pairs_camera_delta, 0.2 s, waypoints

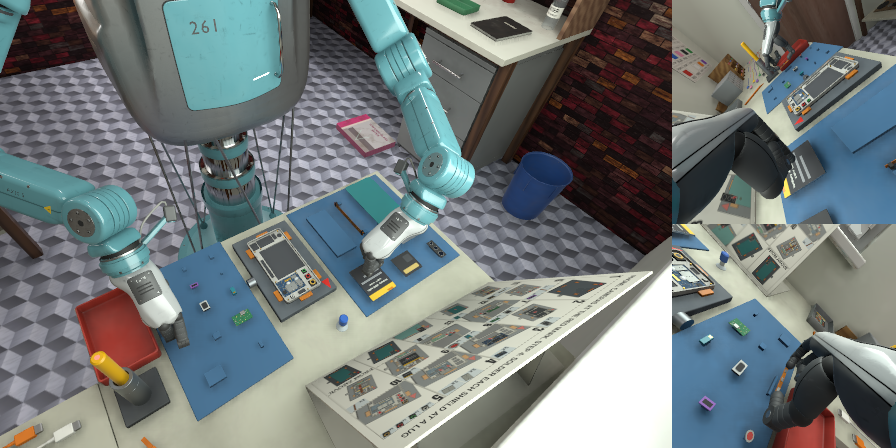R -270 171 623, -9 63 77, 59 66 -47, 25, tips 16 19 107, 16 74 108, 6 44 66. L 71 80 704, -9 63 77, 75 -46 47, 0, tips 21 -44 80, 17 -47 124, 6 -44 74. Base. Camera 641, 9 -63 -77

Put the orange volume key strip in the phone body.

R: position x=+66 y=-48 z=+34 rotation rx=+0.6 ry=+0.6 rz=+0.2 grip=-15 thumb thumb_x=+0 thumb_y=+2 thumb_z=-1 index index_x=+1 index_y=-4 index_z=+0 middle middle_x=+0 middle_y=-1 middle_z=+1 | L: position x=+0 y=+0 z=+0 thumb thumb_x=+0 thumb_y=+0 thumb_z=+0 index index_x=+0 index_y=-1 index_z=+1 middle middle_x=+0 middle_y=+0 middle_z=+0 | base forward=+0 left=+0 turn_left=+0.0
